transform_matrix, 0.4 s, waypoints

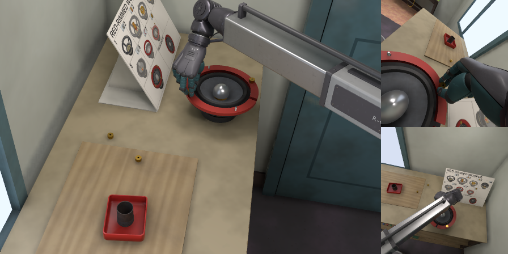R 748 -255 116, -1 0 -100, 9 100 0, 9, tips 16 35 122, 23 59 122, 6 59 122, -8 29 68, -17 31 60. Base. Camera 383 819 1059, 23 -68 -70, -92 -37 7
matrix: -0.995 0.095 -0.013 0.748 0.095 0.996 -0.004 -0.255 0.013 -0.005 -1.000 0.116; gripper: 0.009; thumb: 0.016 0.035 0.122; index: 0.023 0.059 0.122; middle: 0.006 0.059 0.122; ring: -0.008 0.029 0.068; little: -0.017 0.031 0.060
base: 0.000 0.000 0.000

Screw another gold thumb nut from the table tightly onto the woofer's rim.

matrix: -0.658 0.753 -0.010 0.748 0.753 0.658 -0.006 -0.254 0.002 -0.011 -1.000 0.115; gripper: 0.000; thumb: 0.017 0.053 0.115; index: 0.022 0.051 0.120; middle: 0.006 0.054 0.120; ring: -0.008 0.029 0.064; little: -0.016 0.031 0.058
